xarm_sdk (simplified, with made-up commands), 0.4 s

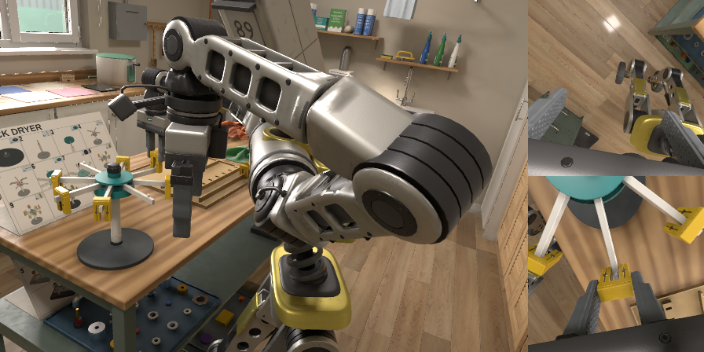R 365 -282 250, 0 0 -100, 79 -61 0, 35. L 199 276 387, 0 0 -100, 0 -100 0, 110. Base. Camera 141 748 631, -8 -93 -37, -99 4 11
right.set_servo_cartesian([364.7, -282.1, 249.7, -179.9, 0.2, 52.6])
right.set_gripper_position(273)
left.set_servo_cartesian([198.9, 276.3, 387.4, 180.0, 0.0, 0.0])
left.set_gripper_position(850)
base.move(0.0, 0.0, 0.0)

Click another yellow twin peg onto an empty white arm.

right.set_servo_cartesian([364.8, -282.3, 217.1, -179.9, 0.1, 52.6])
right.set_gripper_position(0)
left.set_servo_cartesian([198.8, 276.4, 387.4, 180.0, 0.0, 0.0])
